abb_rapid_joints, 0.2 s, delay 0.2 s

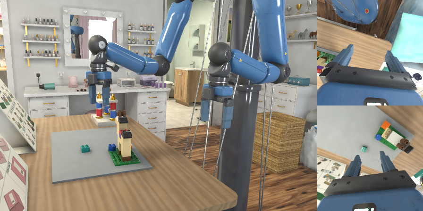R joints -7 16 96 0 -112 -22, 522 -160 216, -1 1 -100, -49 87 1, 56. L joints 1 -29 137 0 -108 -1, 251 220 195, 0 0 -100, 0 100 0, 94. Torso joints 828. Base. Camera 871 848 424, -52 -83 -20, -85 53 3
T_ROB_R: MoveAbsJ [-7.0,16.5,95.5,0.5,-112.3,-22.1], vmax, fine, tool0;
T_ROB_R: g_MoveTo 56.4;
T_ROB_L: MoveAbsJ [1.4,-28.9,136.7,0.0,-107.8,-1.4], vmax, fine, tool0;
T_ROB_L: g_MoveTo 94.0;
Set_torso [828.2];
Set_base [0.0,0.0,0.0];

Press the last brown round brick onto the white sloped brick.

T_ROB_R: MoveAbsJ [-2.1,20.9,89.5,0.2,-110.7,-46.0], vmax, fine, tool0;
T_ROB_L: MoveAbsJ [1.4,-29.0,136.7,0.0,-107.8,-1.4], vmax, fine, tool0;
